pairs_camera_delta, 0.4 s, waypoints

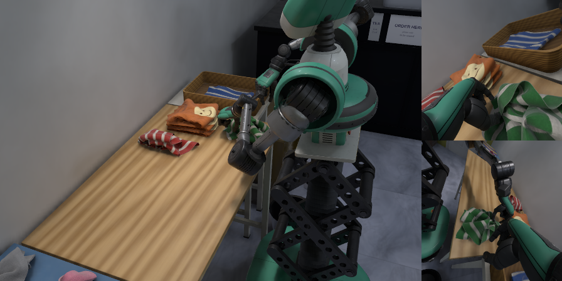R 244 -173 1838, 3 84 55, -80 35 -49, 14, tips 15 27 125, 15 67 125, 6 44 74, -10 40 66, -21 39 60. L 85 -57 1820, 5 73 68, 73 44 -53, 19, tips 15 -23 125, 15 -70 126, 6 -44 74, -10 -41 66, -21 -38 60. Base. Camera 978, -3 -84 -55

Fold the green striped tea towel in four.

R: position x=+0 y=+0 z=+0 grip=+1 thumb thumb_x=+0 thumb_y=+0 thumb_z=+0 index index_x=+0 index_y=+1 index_z=+0 middle middle_x=+0 middle_y=+0 middle_z=+0 ring ring_x=+0 ring_y=+0 ring_z=+0 little little_x=+0 little_y=+0 little_z=+0 | L: position x=+1 y=+9 z=+7 rotation rx=+0.0 ry=+0.0 rz=+0.0 thumb thumb_x=+0 thumb_y=+0 thumb_z=+0 index index_x=+0 index_y=+0 index_z=+0 middle middle_x=+0 middle_y=+1 middle_z=+0 ring ring_x=+0 ring_y=+0 ring_z=+0 little little_x=+0 little_y=+0 little_z=+0 | base forward=+0 left=+0 turn_left=+0.0
